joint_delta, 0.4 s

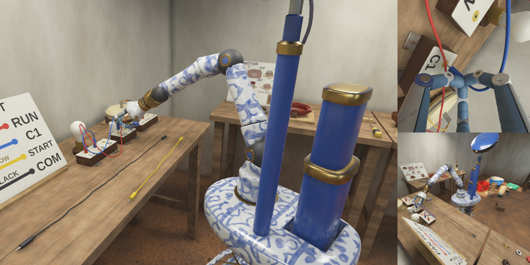R joints 16 30 34 100 52 8 -76, 685 193 95, 66 46 -59, 49 33 81, 0, tips 0 -8 130, 8 2 134, -8 2 134. Torso joints 358. Base. Camera -370 763 542, 64 -66 -39, -71 -70 3

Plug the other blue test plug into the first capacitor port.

R529527538496506480472499t500506496i483493487m517493487 B500500500
